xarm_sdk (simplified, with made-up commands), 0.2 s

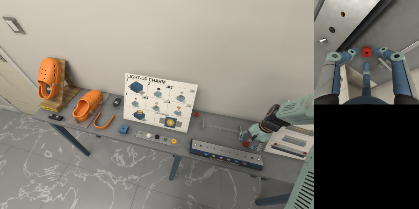R 488 -178 40, 0 0 -100, 96 30 0, 40, tips 0 -28 147, 24 14 147, -24 14 146. Base. Camera 47 230 730, 63 17 -76, 26 -97 0
arm.set_servo_cartesian([488.4, -177.7, 39.8, -179.8, -0.2, 107.2])
arm.set_gripper_position(237)
arm.move_thumb(0.0, -28.0, 146.7)
arm.move_index(24.4, 13.7, 146.7)
arm.move_middle(-23.9, 13.5, 146.3)
base.move(0.0, 0.0, 0.0)

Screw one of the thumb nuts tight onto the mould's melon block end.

arm.set_servo_cartesian([489.4, -177.4, 27.8, -179.8, -0.2, 107.2])
arm.set_gripper_position(238)
arm.move_thumb(0.0, -28.3, 146.3)
arm.move_index(24.2, 13.5, 146.3)
arm.move_middle(-24.3, 13.6, 146.4)
base.move(0.0, -0.2, 0.0)
